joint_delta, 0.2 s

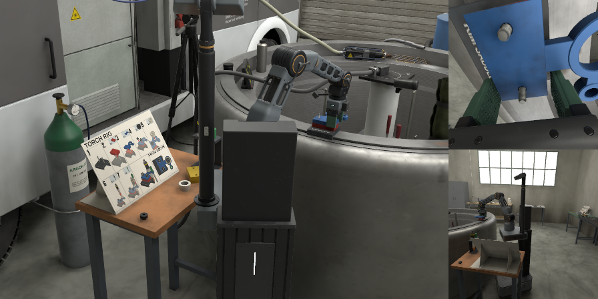R joints 47 23 95 0 62 -107, 380 -345 1098, 0 1 -100, 87 -50 0, 67. Torso joints 574. Base. Camera -1694 105 1949, 90 0 -43, 1 -100 1

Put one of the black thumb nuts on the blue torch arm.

R500498499500503500500 B500500500
